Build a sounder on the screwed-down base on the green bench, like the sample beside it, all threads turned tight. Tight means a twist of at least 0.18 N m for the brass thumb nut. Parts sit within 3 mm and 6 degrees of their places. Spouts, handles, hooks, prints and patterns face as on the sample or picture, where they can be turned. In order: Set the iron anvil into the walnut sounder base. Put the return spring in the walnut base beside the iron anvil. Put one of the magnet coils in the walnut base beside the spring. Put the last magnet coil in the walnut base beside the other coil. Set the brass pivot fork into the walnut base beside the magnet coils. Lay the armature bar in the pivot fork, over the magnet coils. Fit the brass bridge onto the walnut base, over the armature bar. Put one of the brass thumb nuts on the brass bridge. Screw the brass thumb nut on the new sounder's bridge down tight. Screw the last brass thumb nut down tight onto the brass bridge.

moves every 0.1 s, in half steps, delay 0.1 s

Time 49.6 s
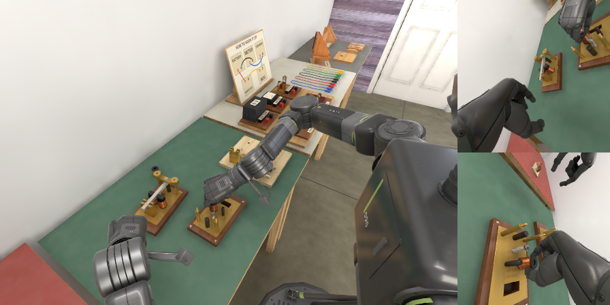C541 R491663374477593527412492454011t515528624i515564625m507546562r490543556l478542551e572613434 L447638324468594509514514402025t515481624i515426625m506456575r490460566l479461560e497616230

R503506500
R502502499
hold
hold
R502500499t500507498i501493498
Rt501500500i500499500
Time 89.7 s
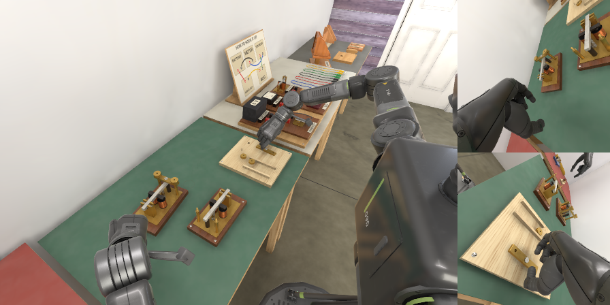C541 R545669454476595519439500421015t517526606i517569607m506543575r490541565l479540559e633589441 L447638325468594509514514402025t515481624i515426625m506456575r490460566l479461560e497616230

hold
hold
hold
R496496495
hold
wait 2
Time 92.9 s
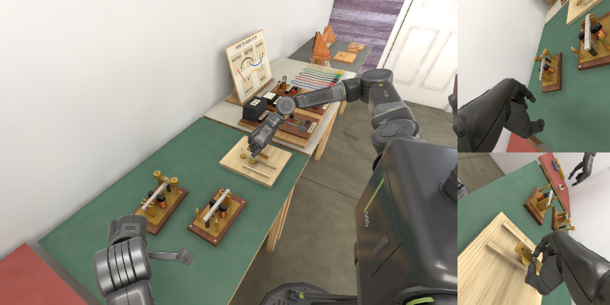C541 R531661432475595519440500420005t518532607i518561608m507544563r490542557l478542551e629592442 L447638324468594509514514402025t515481624i515426625m506456575r490460566l479461560e497616230

R443476403498498501500t500510495r500501499
R441476401500496500500e435530510
R441476401i501490494e422528507
R441476404500498500500
R443478403498498501500
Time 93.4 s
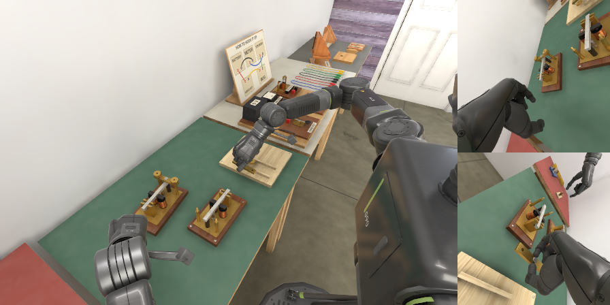C541 R514656405475595518443500418006t518532607i518561608m507545563r490543556l478542551e610602445 L447638325468594509514514402025t515481624i515426625m506456575r490460566l479461560e497616230

R443476403498498501500
R444476404500496500500
R443476403
R443478403e395516472
R444480402500498503500e397510465
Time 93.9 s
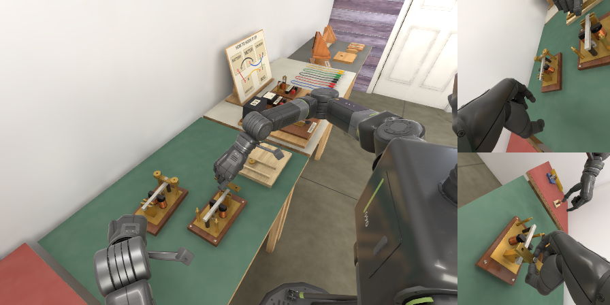C541 R498650380474595517445500417006t518532607i518561608m507545563r490543556l478542551e583609440 L447638325468594509514514402025t515481624i515426625m506456575r490460566l479461560e497616230

R445484403500496503500
R445494406
R456510423500498500500
R473524452
R491526482
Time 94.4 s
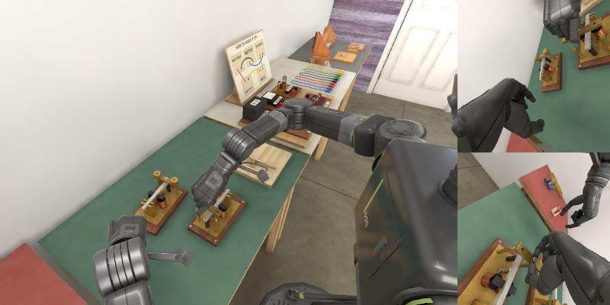C541 R486651360474595517446500416006t518532607i518561608m507545563r490543556l478542551e564612430 L447638324468594509514514402025t515481624i515426625m506456575r490460566l479461560e497616230

R500512497
hold
hold
R502498499
R502498499500498500500
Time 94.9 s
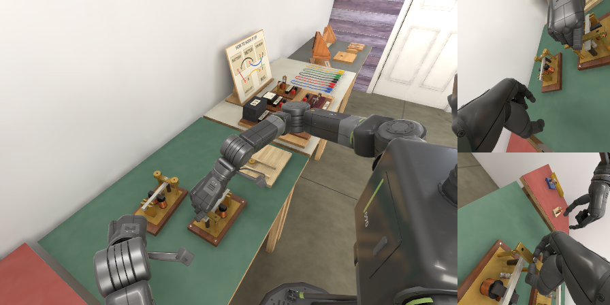C541 R485653359473595516446499416006t518532607i518561608m507545563r490543556l478542551e562614429 L447638324468594509514514402025t515481624i515426625m506456575r490460566l479461560e498616230

R501500502498496494500
R502502503497494490500
R502504503497496492500
R503508500
R503510500
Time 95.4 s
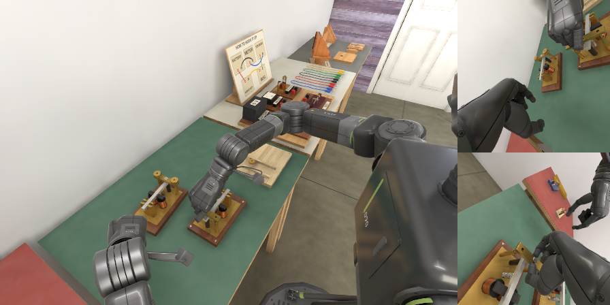C541 R485655359477596514449500414006t518532607i518561608m507545563r490543556l478542551e562614428 L447638324468594509514514402025t515481624i515426625m506456575r490460566l479461560e497616230

R503510500
R501508502
R500508500
R502508499
R502508499
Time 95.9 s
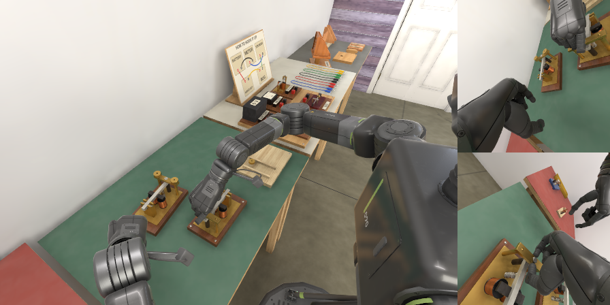C541 R485658359478596514449501414006t518532607i518561608m507545563r490543556l478542551e562615428 L447638324468594509514514402025t515481624i515426625m506456575r490460566l479461560e497616230

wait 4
R503498500
R506500501
hold
hold
hold
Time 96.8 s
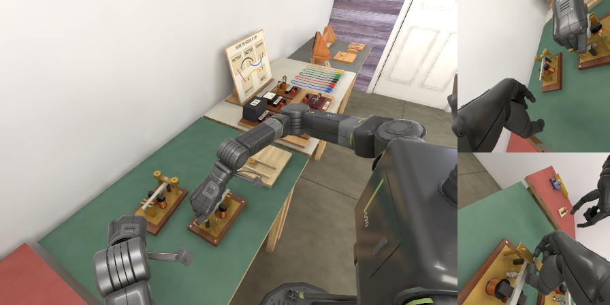C541 R486659359477596514449500414006t518532607i518561608m507545563r490543556l478542551e563616428 L447638324468594509514514402025t515481624i515426625m506456575r490460566l479461560e497616230

Rt500507497i502492496
Rt500502499i501497499
Rt500499500i500501500
Rt500498500
Rt500497500i499502500
Rt500497500i499502500
Rt500495501i499506500m500500502r500499501l500499501
R503498500t499497500m500499506r500497503l500500503
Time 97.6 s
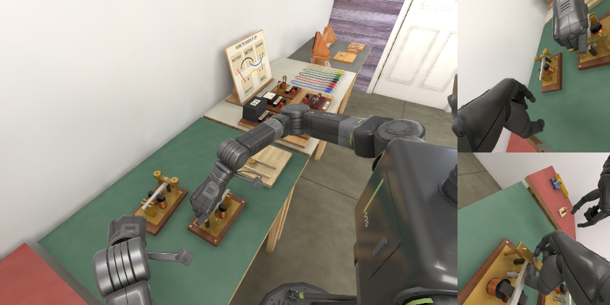C541 R486659359478596514449501414010t518529606i518563608m507545563r490543556l478542551e563616428 L447638324468594509514514402025t515481624i515426625m506456575r490460566l479461560e497616230

Rm500498507r500498506l500499504
Rm500499507r500499504l501498506
R502496499m500500506r500500503
R502486499r500500502l500500502
R502474499r500500502l500500502
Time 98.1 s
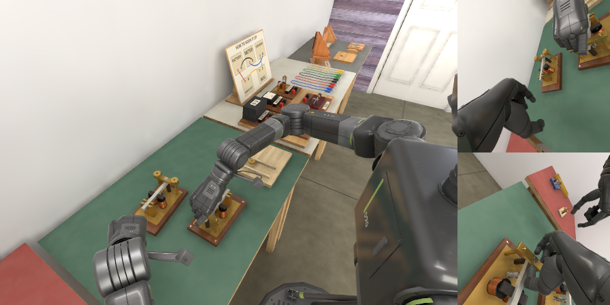C541 R486659359478596514449501414015t517526607i517568608m507543573r490540562l479540558e563616428 L447638324468594509514514402025t515481624i515426625m506456575r490460566l479461560e498616230

R503458500r500500502
R501448502r500500502
R501452502r500500502l501499501
R502464499r500500502
R502482499
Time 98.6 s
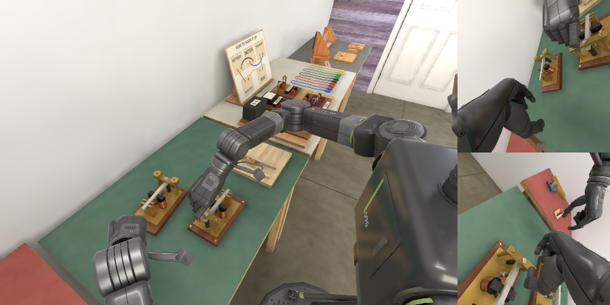C541 R486649359477596514449500414015t517526607i517568608m507544574r490540565l478539559e562612429 L447638324468594509514514402025t515481624i515426625m506456575r490460566l479461560e498616230

hold
R503498500
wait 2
Rt501499501i500501502m500500501
Rt501494509i500508511m499501512
Rt501481517i502522517m498509532
Rt500471516i502532513m499538547
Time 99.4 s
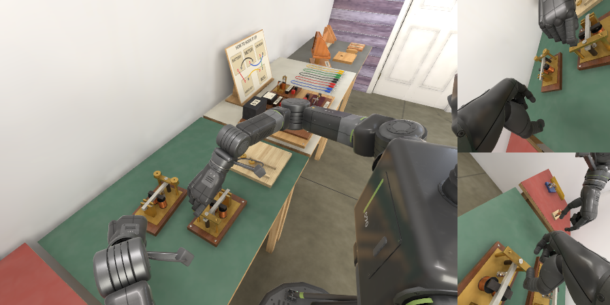C541 R486647359478596514449500414027t518519616i517579620m506544588r490540566l479539560e561611429 L447638324468594509514514402025t515481624i515426625m506456575r490460566l479461560e497616230

Rt499470507i505527504m501559537
Rt498481500i506514499m502545519
Rt498491498m501526501
Rm500511499
hold
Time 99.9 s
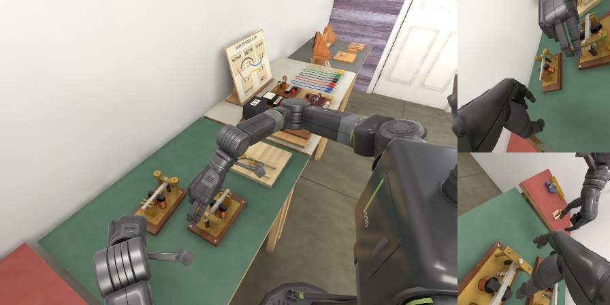C541 R486647359478596514449500414096t516489623i524605624m506603625r490540566l479539560e561611429 L447638324468594509514514402025t515481624i515426625m506456575r490460566l479461560e497616230

hold
hold
R504498502t499502501i500499500m500499500
R509498515500500497500t499510501i500494501m500494500e510492510
R516500533499500496500t500516501i500489501m500488500e525490519
R525502562496502495500t500513501i500486501m500488500e547492532
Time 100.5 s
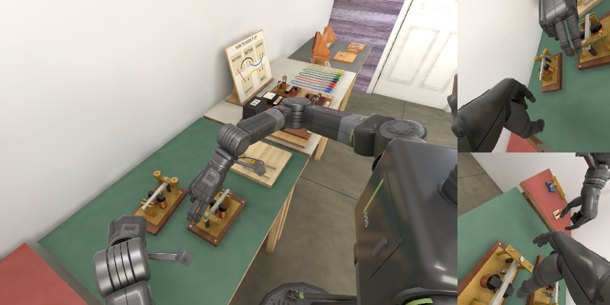C541 R487647362479597514449501414094t515493624i524601625m506602625r490540566l479539560e562610430 L447638324468594509514514402025t515481624i515426625m506456575r490460566l479461560e497616230

R535504582495502494500i500488500m500488500
R542504597495500494500i500489500m500488500
R542504597495500494500t500501498i500490500m500488500
R541506599495502491500t500507499i500489500m500488500
R539506596495502491500t500509500i500489500m500488500
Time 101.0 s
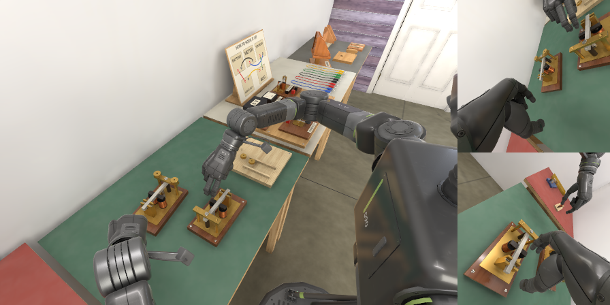C541 R496649384484598510448500414062t515505625i524582626m506582625r490540566l479539560e579608439 L447638324468594509514514402025t515481624i515426625m506456575r490460566l479461560e497616230

R539504596497500492500t500510500i500495500m500495500
R541504595497500492500t500511500i500495500m500495500
R542504597494502492500t500506500i500499500m500499500e555482513
R542504597494502492500t500503499i500495499m500495499r500500499l500500499
R542506597497500492500t500501500i500499500m500499500r500501500
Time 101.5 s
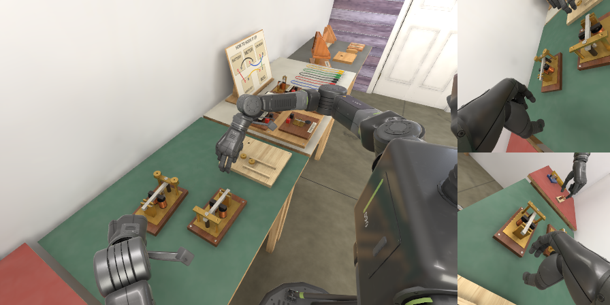C541 R508651412492600505447500415038t515519625i524572626m506572625r490540566l479539560e598604444 L447638324468594509514514402025t515481624i515426625m506456575r490460566l479461560e497616230

R541510595497500492500t500502500i500498500r500501500
R539514593495502491500t500509499i499496499m500497499r500500499l500500499
R538520592495502491500t500502500i500501500m501500500r500499500l500500501
R534532580497500492500t500501500i500502500m500501500l500500501
R529542566m500502501r500500501
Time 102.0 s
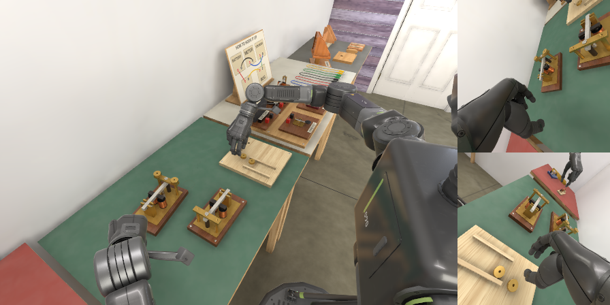C541 R517655434498600501447500415031t515524624i523570625m506570625r490540565l478539559e603604444 L447638325468594509514514402025t515481624i515426625m506456575r490460566l479461560e497616230

R521546540500500497500
R509538518500500497500
R502522503
hold
hold
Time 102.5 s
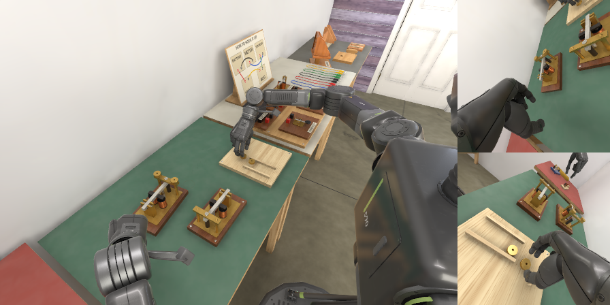C541 R520664442500600500447500415034t515523624i524572625m506572625r490540566l478539560e603607444 L447638325468594509514514402025t515481624i515426625m506456575r490460566l479461560e497616230

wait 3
R500496497
hold
hold
R502496496
hold
hold
R499510496
R499522496t500503500i500498500m500497500
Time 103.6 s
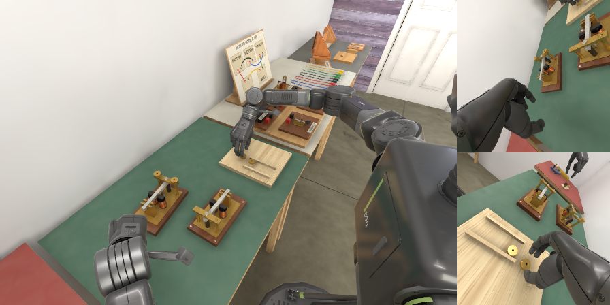C541 R520664442500600500447500415034t515523624i524572625m506572625r490540566l478539560e603607444 L447638325468594509514514402025t515481624i515426625m506456575r490460566l479461560e497616230

R499528496t500505500i500495500m500495500e496504498
R500522497t500505500m500495500
R500510497t500504500i500495500m500495500
Rt500504500i500495500m500495500
Rt500504500i500495500m500495500
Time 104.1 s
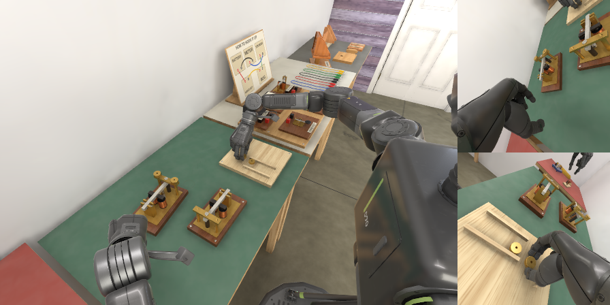C541 R520670442500600500447500415021t515528624i524565625m506564626r490540566l478539560e602608443 L447638325468594509514514402025t515481624i515426625m506456575r490460566l479461560e497616230

Rt500499500i500497500m500494500
Rt500501499i500499499m500499499
R502498499t501507498i500497499m500498498r500500499l501500499
Rt501514497i499496499m500497498r500500497l501500497
Rt501515497i499494499m500495498
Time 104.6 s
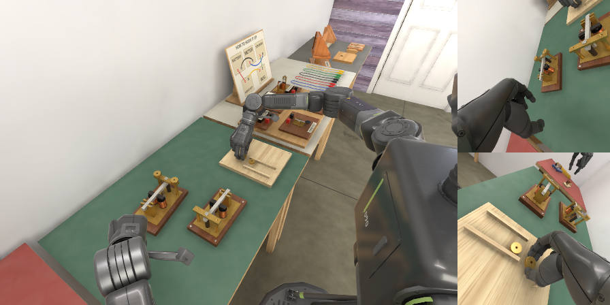C541 R520670442500600500447500415018t515529624i524564625m506562625r490540565l479539559e602608443 L447638325468594509514514402025t515481624i515426625m506456575r490460566l479461560e497616230

Rt501513497r500500497l501500497
R502492496i499492498m500494498r500500497l501500497
R502482496r500500497
R496466488r500500497l500500498
R485452471500496500500r500500497l500500498
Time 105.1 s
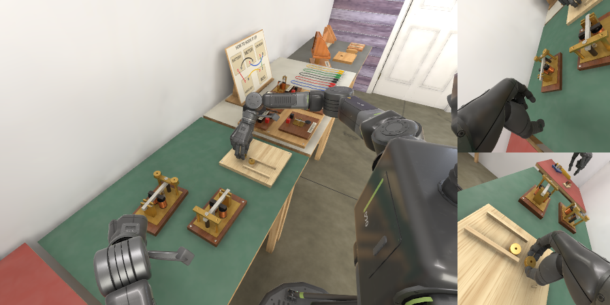C541 R520668441500600500447500415017t515530624i524564626m507562625r490540561l479539555e603608444 L447638325468594509514514402025t515481624i515426625m506456575r490460566l479461560e497616230

R474448447500490500500
R462450421500484500500r500501498l500501498
R452458405500482500500
R449464401500482500500e443502491
R449470398500482500500r499501499l500501499e437502488
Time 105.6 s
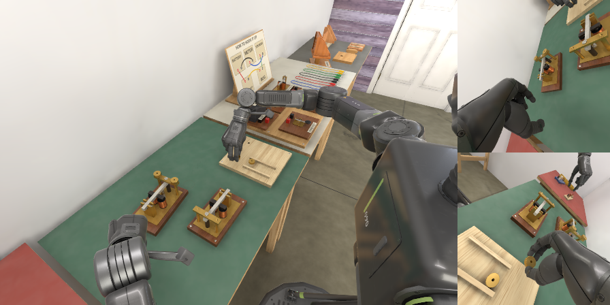C541 R509656421500600500459500409017t515530624i524564626m507562625r491541558l479540552e593607443 L447638325468594509514514402025t515481624i515426625m506456575r490460566l479461560e497616230

R450472399500482500500e434506483
R450472399498480501500e424506477
R450472399498480501500r500501499l500501499e421502473
R450472399500482500500
R449472398500482500500
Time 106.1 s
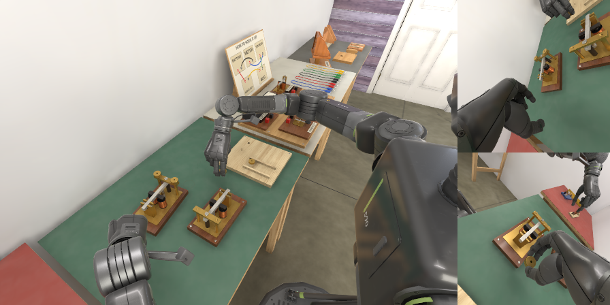C541 R496649396500600500475500403017t515530624i524564626m507562625r490542556l478542551e573608436 L447638324468594509514514402025t515481624i515426625m506456575r490460566l479461560e497616230

R450474399500482500500
R450476399501480502500
R451482401501480502500e418490442
R453490403500482500500e420490436
R460506419498486501500e438498442
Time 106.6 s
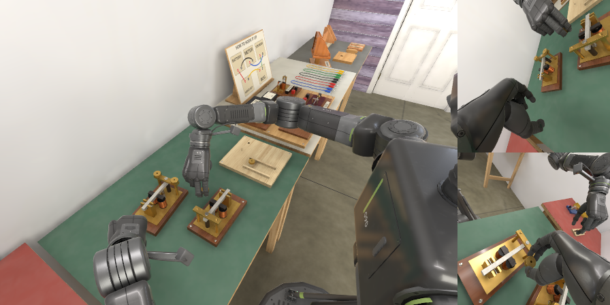C541 R482645370501600500492501400017t515530624i524564626m507562625r490542556l478542551e551606422 L447638324468594509514514402025t515481624i515426625m506456575r490460566l479461560e497616230

R476522450498490501500e465510461
R493526481
R502514496
hold
hold
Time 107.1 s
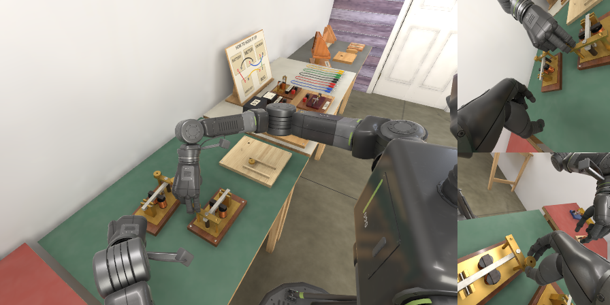C541 R479649363500600500496500400017t515530624i524564626m507562625r490542556l478542551e547608417 L447638324468594509514514402025t515481624i515426625m506456575r490460566l479461560e497616230

hold
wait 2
R501498502
R502498503
hold
hold
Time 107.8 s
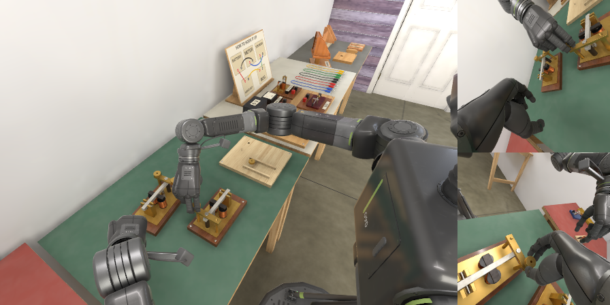C541 R479649363500600500496500400017t515530624i524564626m507562625r490542556l478542551e547608417 L447638324468594509514514402025t515481624i515426625m506456575r490460566l479461560e497616230

hold
R503500500
R501502502496500501500
R501504502
R501504502496500501500
R503506500
R503508500
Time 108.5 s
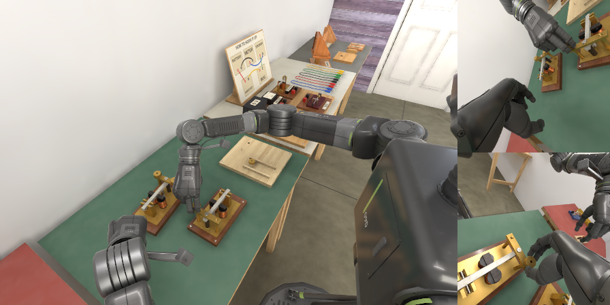C541 R479651363500600497496497400017t515530624i524564626m507562625r490542556l478542551e548610417 L447638324468594509514514402025t515481624i515426625m506456575r490460566l479461560e497616230

hold
R502502499
R502500499t502512496r500501500
R503498500
hold
R502498499
hold
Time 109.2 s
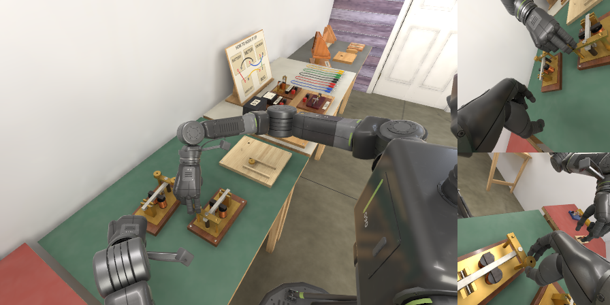C541 R479651363500600497496497400017t515530624i524563626m507562625r490543556l478542551e548610417 L447638324468594509514514402025t515481624i515426625m506456575r490460566l479461560e497616230

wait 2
R502498499500506500500
R502498499504530499500
R502498499507556499500
R502498499506570501500
R503498500501568502500t502510498i499494498m500497499
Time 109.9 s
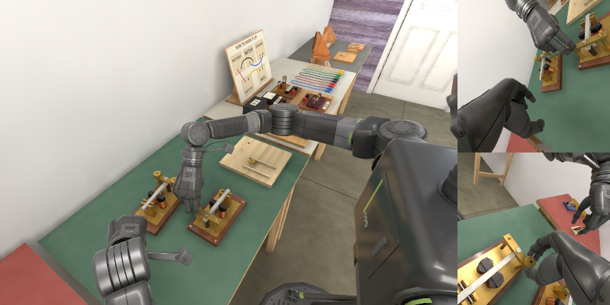C541 R479652363500600500476500403017t515530624i524563626m507561625r490543556l478542551e551610421 L447638324468594509514514402025t515481624i515426625m506456575r490460566l479461560e497616230

R502498499498544501500t501503500i500498500m500499500
R502498499t500499500i500501500m500501500
Ri500502500m500501500
Rt500499500i500503500m500502500
Rt500498500i500503500m500503500
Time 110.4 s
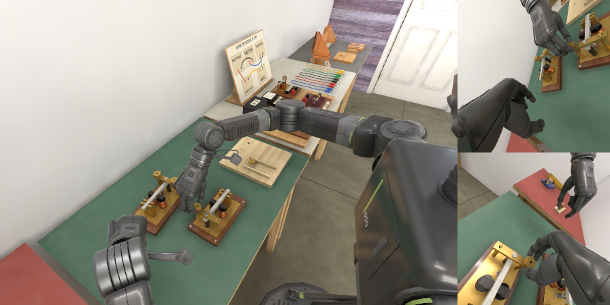C541 R479651363500600500446500416020t515527624i524564626m507562625r490543556l478542551e556610425 L447638324468594509514514402025t515481624i515426625m506456575r490460566l479461560e497616230

Rt500496500i500505500m500506500r500499501l500499501
Rr500498504
Rt500498500m500504500r500499504l500499504
Rr500499507
R497498500t500501500l501499506
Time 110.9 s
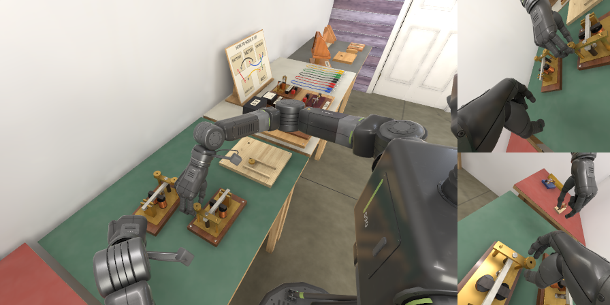C541 R479652363500600500447500415030t515524624i524569626m507569625r490541559l478541552e556610425 L447638324468594509514514402025t515481624i515426625m506456575r490460566l479461560e497616230

R478498494i499500500r500499505l501500503
R460498488r500500502l500500503
R477498487r500500501l500500502e477492483
R506496488r500500501l500499502
R527496486
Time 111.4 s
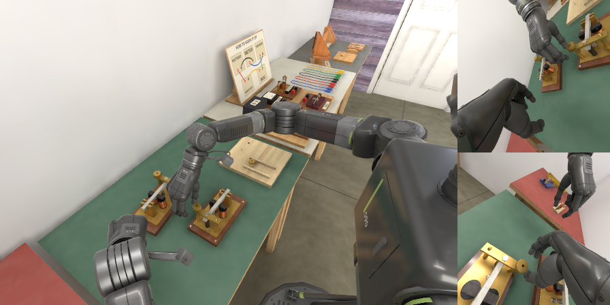C541 R474652362500600500447500415032t514523625i523570626m507569625r490540565l478540558e551609421 L447638324468594509514514402025t515481624i515426625m506456575r490460566l479461560e497616230

R535498480500500500500t503503500
R534498476t508503500
R533498477t512506500
R544498504t513511499
R549498538t508512498
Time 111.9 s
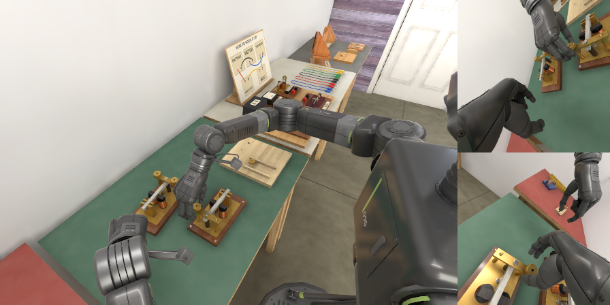C541 R481651358500600500447500415033t516521625i523570626m507569625r490540566l478539559e556609425 L447638325468594509514514402025t515481624i515426625m506456575r490460566l479461560e497616229

R525500546t500503500
R491500535t496498501
R466500528
R456500534m498493499
R458502535t499499500m497488498
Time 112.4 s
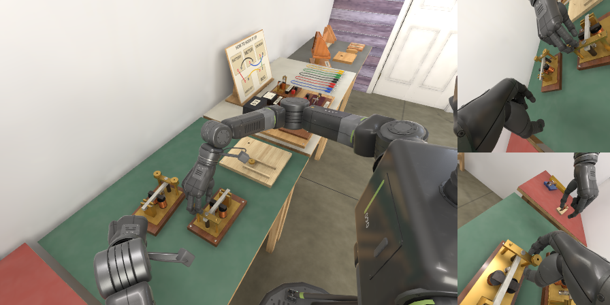C541 R482651366500600500447500415034t516525625i524572626m508578627r490540566l478539559e558610427 L447638324468594509514514402025t515481624i515426625m506456575r490460566l479461560e497616230

R464500528i499494499m498489497
R470498488i499489499m500497499e470492478
R476496446i499492498m501502500e463492468
R493496445i500499500
R513498467i500502500
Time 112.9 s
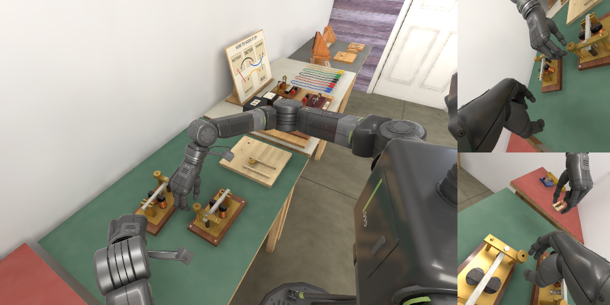C541 R474652365500600500447500415027t515524625i524567625m506567625r490540566l478539559e552609423 L447638325468594509514514402025t515481624i515426625m506456575r490460566l479461560e497616230

R528498484
R534500482
R533500477t508503500
R533498477t511506499
R542498505t512510499
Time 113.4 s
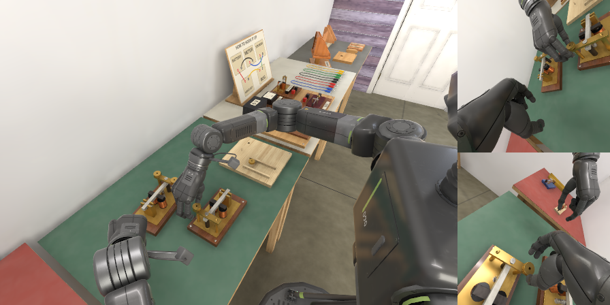C541 R478652360500600501447500415037t507516625i524569625m507569625r490540566l478539559e554609424 L447638325468594509514514402025t515481624i515426625m506456575r490460566l479461560e497616230

R549498538t507511498
R525500546t500503500
R491498535t497499500
R466500528t496498501
R457500533m498492499
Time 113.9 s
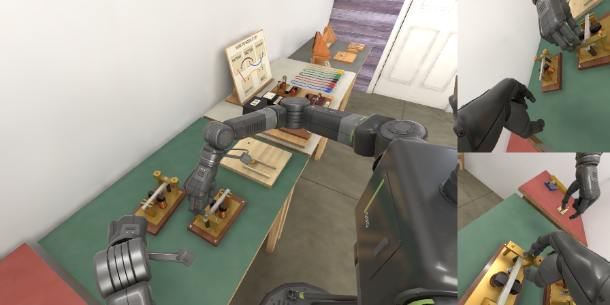C541 R484651365500600500447500415032t517526624i524569625m508577627r490540566l478539559e559610428 L447638324468594509514514402025t515481624i515426625m506456575r490460566l479461560e498616230

R458500535m497488498
R464500528m498490497e481490489
R470500488i498490499m500498499
R474498447i499491499m501502500
R492496443i500498500m501503501
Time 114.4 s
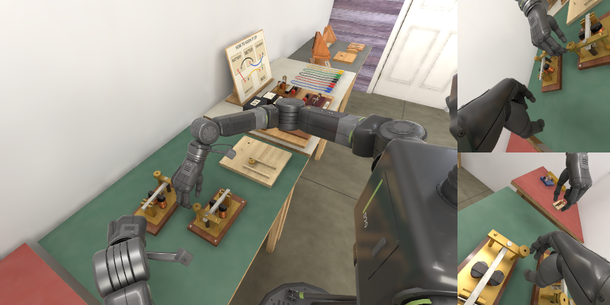C541 R475652367500600500447500415028t515525624i524569625m506567624r490540566l478539559e552609423 L447638325468594509514514402025t515481624i515426625m506456575r490460566l479461560e497616230

R513496467i500501500
R528498484
R535498483
R534498479t508502500
R533498477t512505500
